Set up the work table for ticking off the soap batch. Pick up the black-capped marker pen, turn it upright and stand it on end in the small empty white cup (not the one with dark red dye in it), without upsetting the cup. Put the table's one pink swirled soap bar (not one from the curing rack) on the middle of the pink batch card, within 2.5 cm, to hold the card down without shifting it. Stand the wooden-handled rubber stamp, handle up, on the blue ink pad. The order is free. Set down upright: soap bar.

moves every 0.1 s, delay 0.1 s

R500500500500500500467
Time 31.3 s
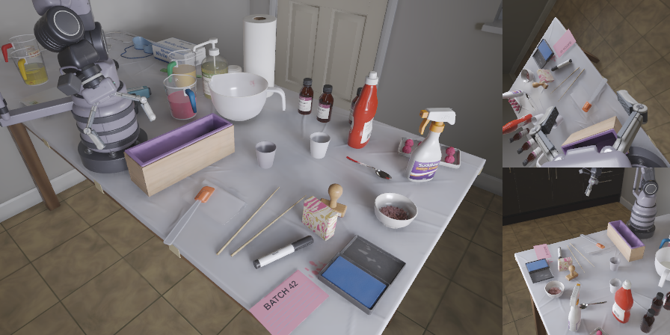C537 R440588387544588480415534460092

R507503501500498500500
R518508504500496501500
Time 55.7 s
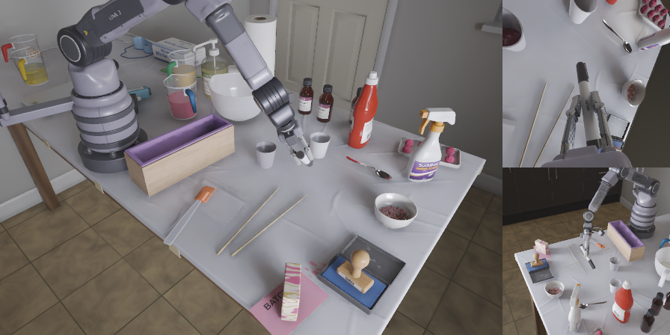C537 R530626426543589513589456509018

R509493525486488501500
R509492525486487500500
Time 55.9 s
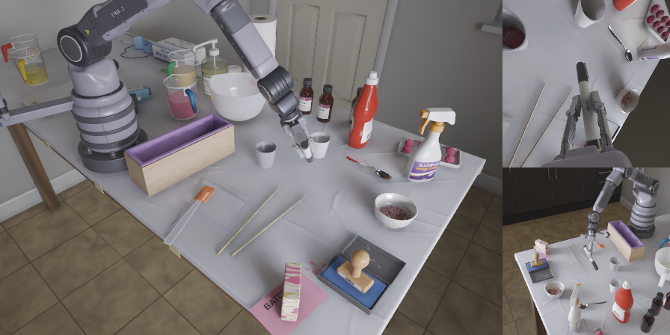C537 R532624432541591508588458521018

R509492525486487500500
R509492525486488501500
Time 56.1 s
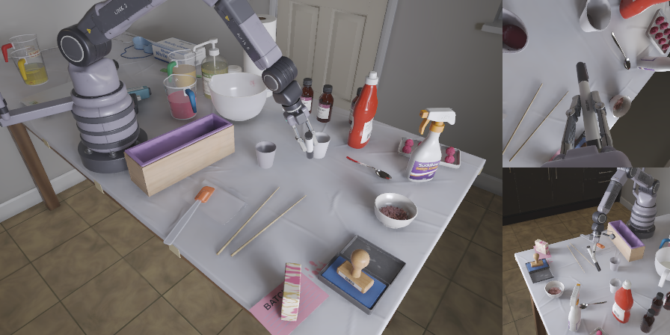C537 R534623437541591502586461534018

R509493525485488501500
R509493525485488501500
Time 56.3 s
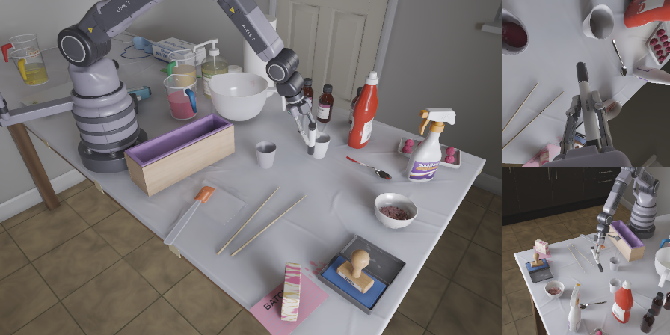C537 R536621442540591496582466545018

R509493525486488500500
R509492525486488500500
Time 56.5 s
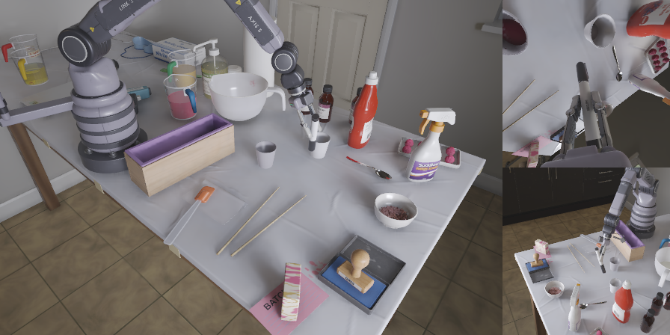C537 R538620448540591489578472556018

R509493525485487501500
R510493525485487501500
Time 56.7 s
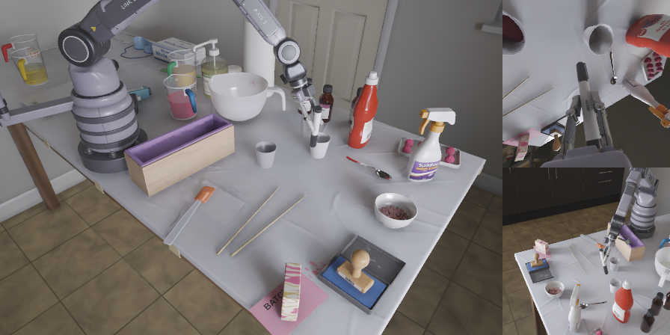C537 R540618454542589483572479566018

R510493526486488501500
R511494530487489500500
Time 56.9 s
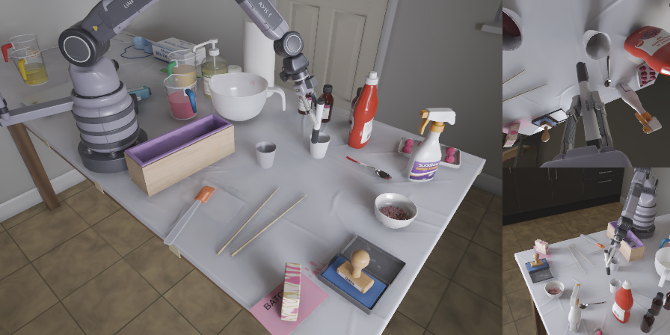C537 R541617458542588479567485572018

R512496533489491500500
R510502528493494500500
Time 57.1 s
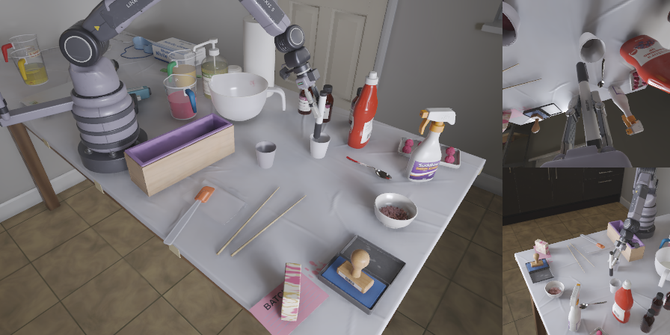C537 R544615466545585473560494580018

R507508520496497501500
R504507510
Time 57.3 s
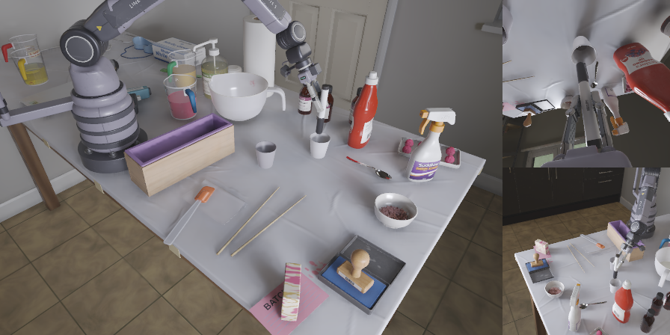C537 R546616470545584471557497582018

R501503503500499500500
hold
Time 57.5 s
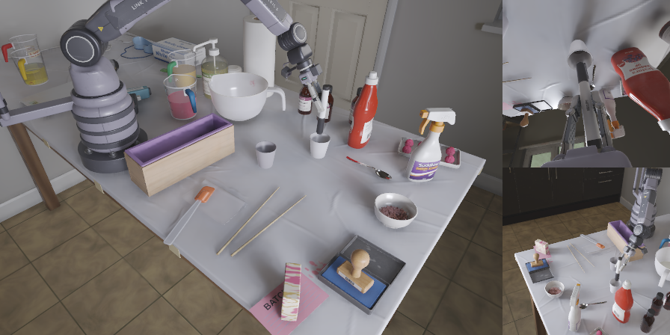C537 R547617473545584470556499583018

hold
R501511498
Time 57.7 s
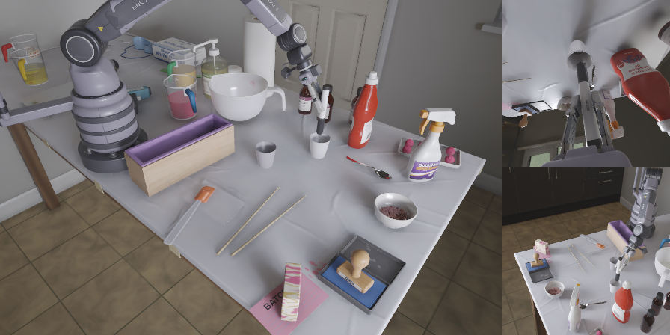C537 R547617473545584471556499583018

R502523497
R501529497
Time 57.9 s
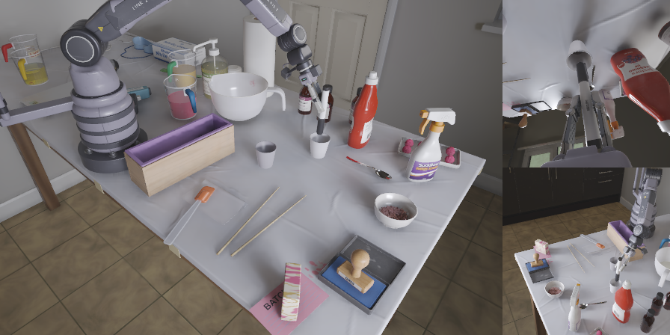C537 R547621473545584471556499583018

R500529498
R500526500
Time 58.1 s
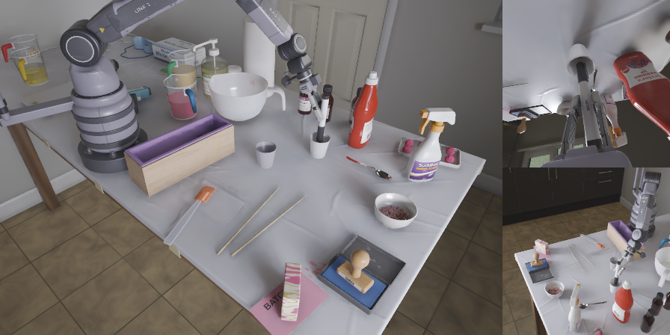C537 R547627472545584471556499583018

R500520500
R500511500
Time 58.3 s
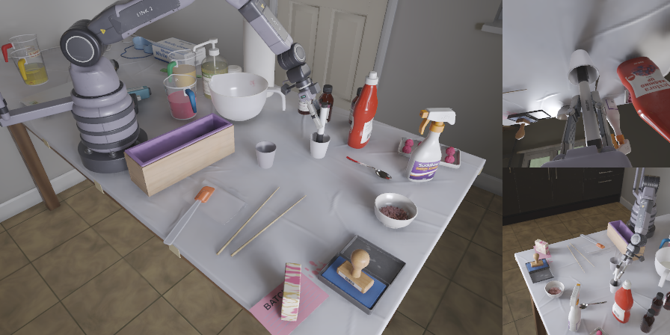C537 R547631472545584471556499583018

hold
hold
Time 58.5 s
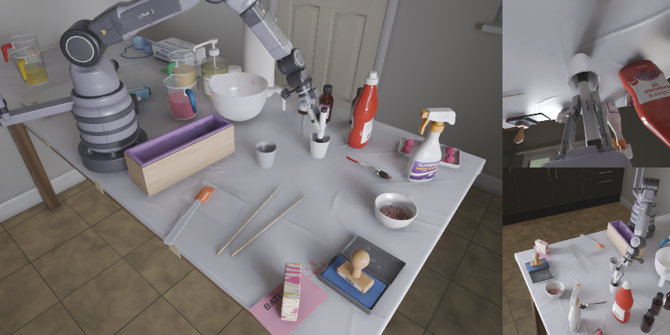C537 R547634472546584471556499583018

R500500500
hold
R500502500
R500505500
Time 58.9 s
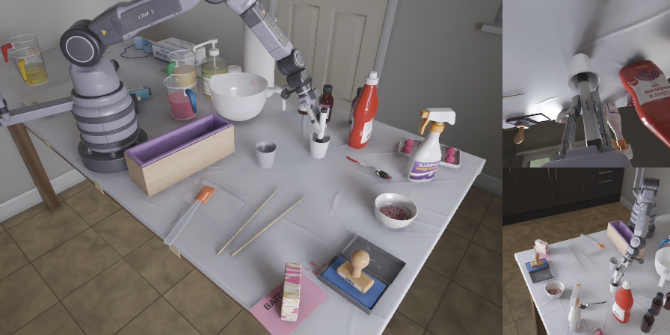C537 R547634472546584471556499583018

R501506500
R501506500
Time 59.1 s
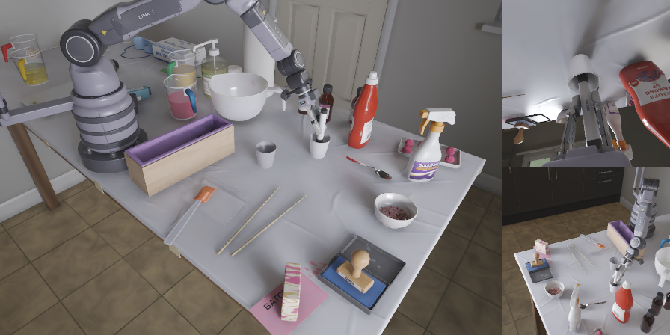C537 R547635472545584471556499583018

R500506500
R499500500
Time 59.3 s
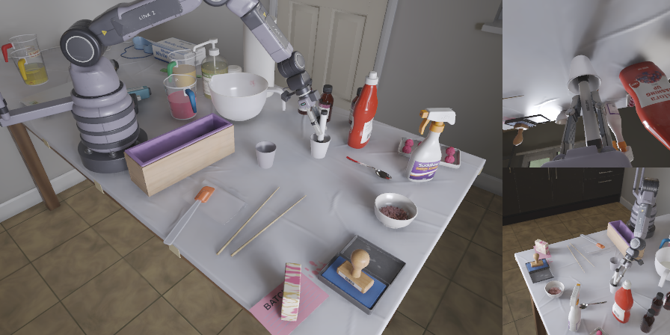C537 R548636472546584471556499583018

hold
hold
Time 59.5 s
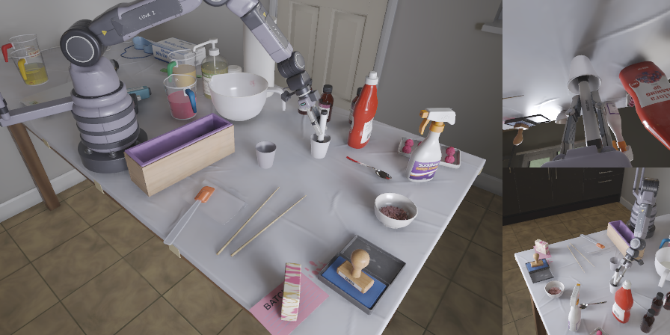C537 R548636472546584471556499583018

hold
hold
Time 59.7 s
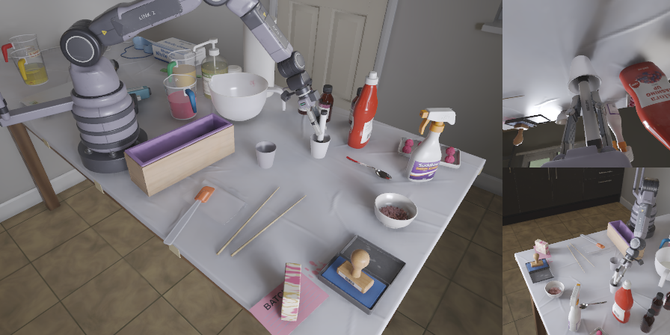C537 R548636472546584471556499583018

hold
R500500500500500500526
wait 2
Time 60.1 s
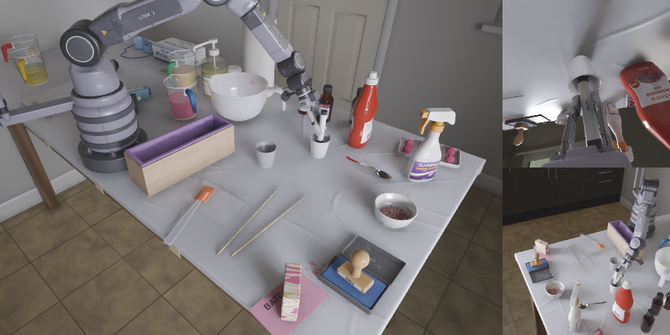C537 R548636472546584471556499583019

hold
hold
